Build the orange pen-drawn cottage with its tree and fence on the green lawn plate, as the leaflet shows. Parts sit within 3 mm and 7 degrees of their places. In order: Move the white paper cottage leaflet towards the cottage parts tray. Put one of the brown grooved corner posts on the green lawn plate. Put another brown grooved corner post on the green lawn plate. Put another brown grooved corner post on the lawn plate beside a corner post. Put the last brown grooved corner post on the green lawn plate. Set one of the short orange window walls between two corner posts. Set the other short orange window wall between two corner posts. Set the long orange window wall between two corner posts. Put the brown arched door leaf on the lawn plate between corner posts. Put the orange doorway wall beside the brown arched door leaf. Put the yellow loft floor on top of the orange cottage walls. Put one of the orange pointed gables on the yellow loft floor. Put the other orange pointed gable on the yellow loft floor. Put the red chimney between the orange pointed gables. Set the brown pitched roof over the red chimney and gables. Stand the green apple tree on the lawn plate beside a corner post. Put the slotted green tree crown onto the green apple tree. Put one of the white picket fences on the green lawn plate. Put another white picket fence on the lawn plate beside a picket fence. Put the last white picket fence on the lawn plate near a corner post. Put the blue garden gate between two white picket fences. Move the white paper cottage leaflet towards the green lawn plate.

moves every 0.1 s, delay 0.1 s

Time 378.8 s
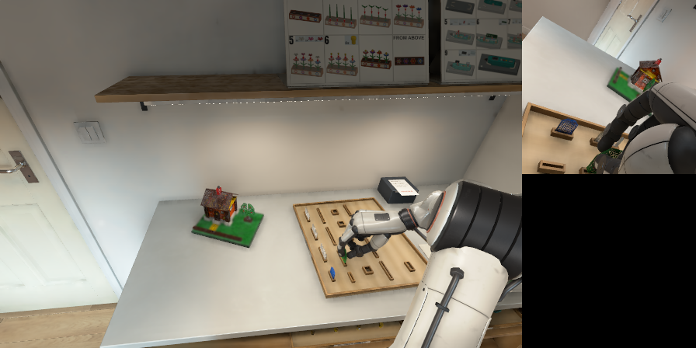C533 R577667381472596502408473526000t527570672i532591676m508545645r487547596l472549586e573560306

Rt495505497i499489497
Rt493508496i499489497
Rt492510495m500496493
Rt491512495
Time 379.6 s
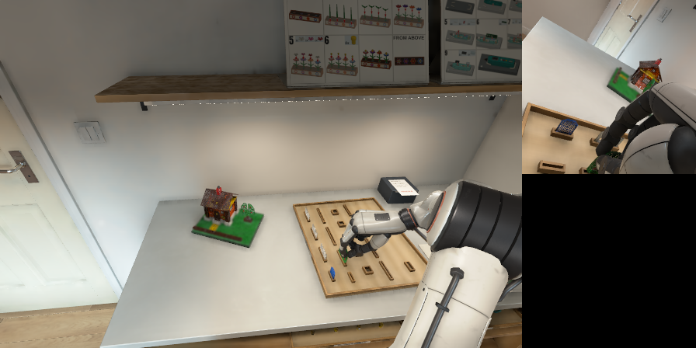C533 R577666381472596502408472526000t524570672i532588676m507545643r487547596l472549586e573560306

R500495499
R499490500
R497481500
R494473502500501500500
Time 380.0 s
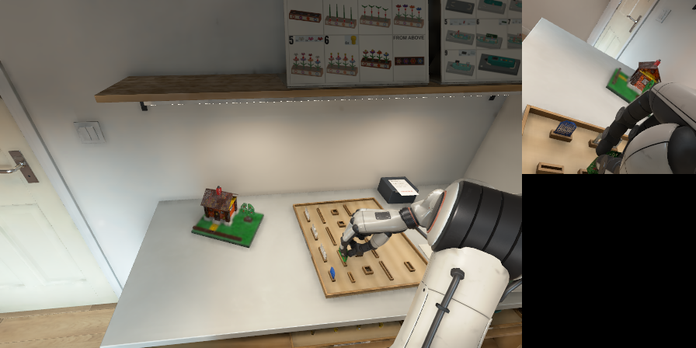C533 R576664381472596502408472526000t524571672i532588676m508545643r487547596l472549586e572559305

R486470506500502500500
R476471511500503500500
R465476517500505499500
R457480520500506499500
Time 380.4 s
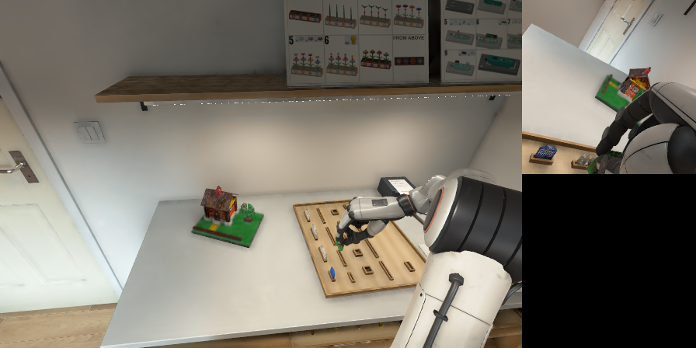C533 R571653385472596503408473529000t524571672i532588676m508545643r487547596l472549586e567555302

R453484522500506500500
R454486522500507500500
R453486523500508500500
R452485523501508499500
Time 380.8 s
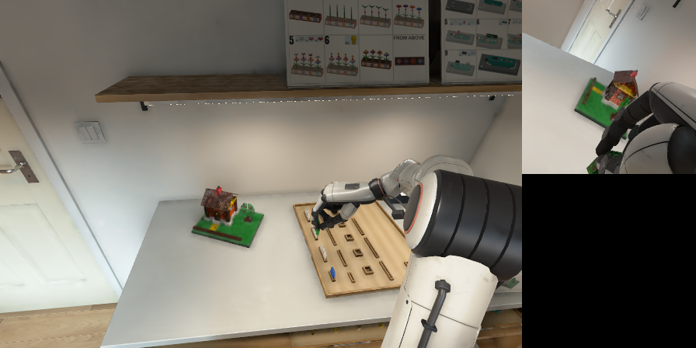C533 R549645396474597503412475540000t524571672i532588676m508545643r487547596l472549586e556550299

R452485522502508499500
R454486522502508500500
R453486523501508500500
R453486523501508500500
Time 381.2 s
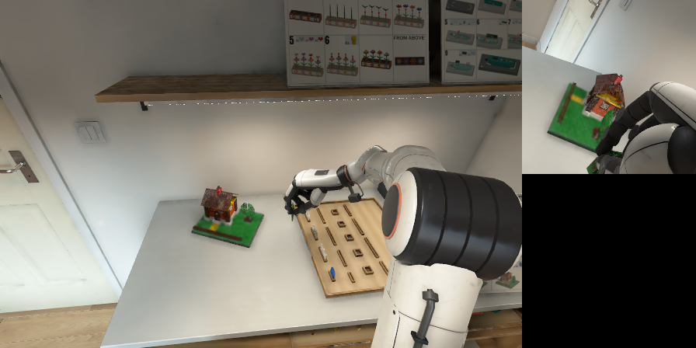C533 R529639406477597505416477550000t524571672i532588676m508545643r487547596l472549586e548548298

R453485522502508500500
R454485522502508500500
R454486522502507500500
R457487521502506500500
